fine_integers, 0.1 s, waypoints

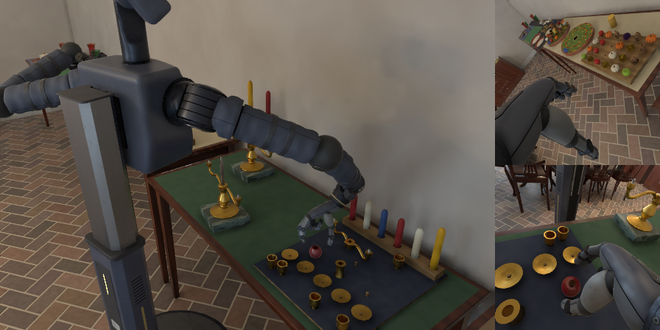R 368 -396 71, -35 -20 -92, -50 87 0, 67, tips 15 6 124, 23 88 125, 6 88 125, -10 40 66, -21 39 60. L 200 579 423, 0 0 -100, -62 -78 0, 96, tips 15 12 123, 21 -106 124, 4 -106 125, -13 -107 122, -28 -104 102. Camera -570 -929 889, 67 59 -45, 65 -76 -3
36815,-39584,7138,7102,-26450,1502,6720,1496,571,12420,2329,8766,12507,624,8817,12542,-959,3976,6617,-2132,3876,5968,19972,57894,42333,-29652,10372,-32,9600,1512,1199,12309,2106,-10568,12423,400,-10622,12529,-1251,-10687,12155,-2812,-10440,10220

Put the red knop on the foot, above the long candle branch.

36722,-39583,5930,7133,-26422,1520,5675,1492,1102,12418,2331,8243,12506,624,8372,12540,-968,4015,6543,-2098,3876,5936,20002,57931,42311,-29654,10367,-35,9600,1512,1199,12309,2106,-10568,12423,400,-10622,12529,-1251,-10687,12155,-2812,-10440,10220
